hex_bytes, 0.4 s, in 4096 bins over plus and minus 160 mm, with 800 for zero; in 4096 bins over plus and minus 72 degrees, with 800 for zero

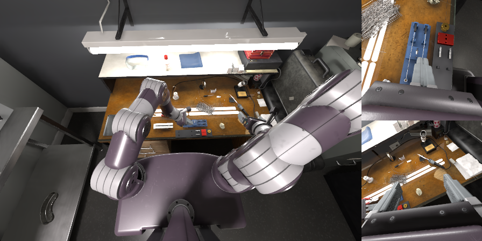R 354 591 337, 15 61 77, 96 9 -25, 94. L 67 826 425, 64 77 2, 4 0 -100, 0. Base. Camera 869, 0 88 48, 100 0 0

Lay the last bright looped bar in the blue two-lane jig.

8008008008008008000007C97F38408087FF808FF9800800800
